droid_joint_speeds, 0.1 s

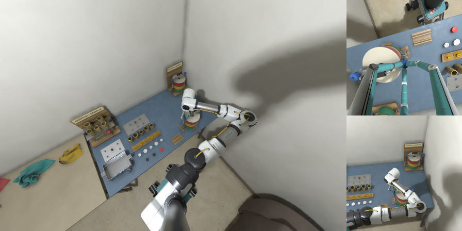R joints 82 106 -78 135 94 -91 -5, 313 -499 213, 0 0 -100, 82 57 0, 13, tips 0 -13 200, 11 6 200, -11 7 200. Torso joints 391. Base. Head -46 59. Camera 36 -61 1101, 36 -37 -86, -72 -69 0

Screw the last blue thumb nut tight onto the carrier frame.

[-0.02, 0.00, 0.01, 0.00, 0.01, 0.00, -2.06, 0.93, 0.000, 0.000, 0.000, 0.000, 0.000, 0.000, 0.000, 0.000, 0.000, 0.000, 0.000, 0.000, 0.00, 0.00, 0.00]
